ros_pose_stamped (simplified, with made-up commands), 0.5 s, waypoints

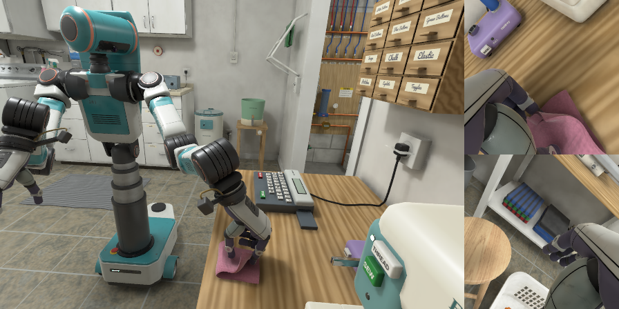R 599 75 89, 0 0 -100, 100 0 0, 93, tips 15 -10 122, 21 103 119, 4 105 123, -13 105 119, -28 101 98. L 609 572 24, -2 -19 -98, -7 -98 19, 15, tips 13 -23 122, 15 -69 123, 6 -37 87, -9 -31 78, -18 -32 70. Camera 1002 557 402, -94 -4 -35, -6 100 4
right_pose: {position: {x: 0.5993, y: 0.0750, z: 0.0888}, orientation: {x: -0.707, y: -0.707, z: 0.000, w: 0.001}}
right_gripper: {position: 0.0931}
right_thumb: {thumb_x: 0.0148, thumb_y: -0.0097, thumb_z: 0.1220}
right_index: {index_x: 0.0213, index_y: 0.1034, index_z: 0.1191}
right_middle: {middle_x: 0.0039, middle_y: 0.1051, middle_z: 0.1229}
right_ring: {ring_x: -0.0126, ring_y: 0.1054, ring_z: 0.1195}
right_little: {little_x: -0.0284, little_y: 0.1015, little_z: 0.0984}
left_pose: {position: {x: 0.6089, y: 0.5724, z: 0.0242}, orientation: {x: 0.995, y: -0.033, z: -0.006, w: 0.097}}
left_gripper: {position: 0.0149}
left_thumb: {thumb_x: 0.0134, thumb_y: -0.0229, thumb_z: 0.1222}
left_index: {index_x: 0.0147, index_y: -0.0690, index_z: 0.1229}
left_middle: {middle_x: 0.0064, middle_y: -0.0365, middle_z: 0.0866}
left_ring: {ring_x: -0.0085, ring_y: -0.0312, ring_z: 0.0785}
left_little: {little_x: -0.0181, little_y: -0.0321, little_z: 0.0703}

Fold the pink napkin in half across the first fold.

right_pose: {position: {x: 0.5988, y: 0.0749, z: 0.0890}, orientation: {x: -0.707, y: -0.707, z: 0.000, w: 0.001}}
left_pose: {position: {x: 0.6077, y: 0.5778, z: 0.0417}, orientation: {x: 0.997, y: -0.041, z: -0.005, w: 0.065}}
left_gripper: {position: 0.0274}
left_thumb: {thumb_x: 0.0144, thumb_y: -0.0159, thumb_z: 0.1221}
left_index: {index_x: 0.0154, index_y: -0.0799, index_z: 0.1232}
left_middle: {middle_x: 0.0066, middle_y: -0.0361, middle_z: 0.0867}
left_ring: {ring_x: -0.0086, ring_y: -0.0317, ring_z: 0.0784}
left_little: {little_x: -0.0175, little_y: -0.0323, little_z: 0.0706}
